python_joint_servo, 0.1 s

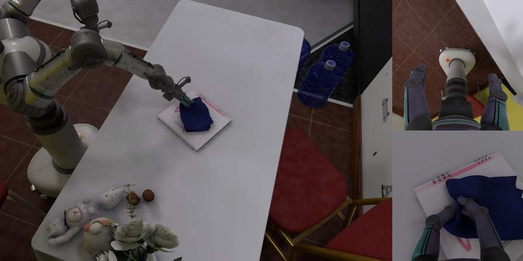R joints 129 2 -13 83 0 -8 87, 495 -285 29, 59 -22 -77, -12 -97 19, 0, tips 0 -3 96, 8 5 98, -8 8 95. L joints 123 18 80 105 121 83 -7, 271 16 105, 0 0 -100, 0 -100 0, 83, tips 0 50 96, 8 -49 97, -8 -49 97. Torso joints 133. Camera 177 -871 868, 28 47 -84, 89 -45 5
right.servo_j([2.249, 0.027, -0.227, 1.454, -0.006, -0.135, 1.523])
right.gripper.move(0.000)
right.move_thumb(0.000, -0.003, 0.096)
right.move_index(0.008, 0.005, 0.098)
right.move_middle(-0.008, 0.008, 0.095)
left.servo_j([2.153, 0.306, 1.393, 1.832, 2.110, 1.450, -0.127])
left.gripper.move(0.083)
left.move_thumb(0.000, 0.050, 0.096)
left.move_index(0.008, -0.049, 0.097)
left.move_middle(-0.008, -0.049, 0.097)
torso.move(0.133)

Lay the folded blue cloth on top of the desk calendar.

right.servo_j([2.248, 0.029, -0.226, 1.454, -0.006, -0.134, 1.523])
right.gripper.move(0.020)
right.move_thumb(0.000, -0.019, 0.096)
right.move_index(0.008, 0.018, 0.096)
right.move_middle(-0.008, 0.018, 0.097)
